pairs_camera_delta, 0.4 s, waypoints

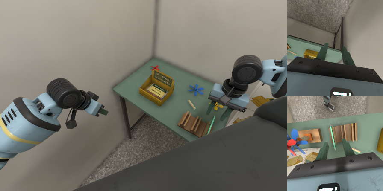R 290 77 527, -8 74 66, -85 -40 35, 44. L -189 64 577, 22 34 92, -85 -39 34, 44. Base. Head -21 50. Camera 595, 0 -65 -76

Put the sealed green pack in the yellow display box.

R: position x=+9 y=+13 z=+4 rotation rx=-0.4 ry=+1.4 rz=+2.0 | L: position x=-1 y=+0 z=+1 rotation rx=-0.1 ry=+0.0 rz=+0.0
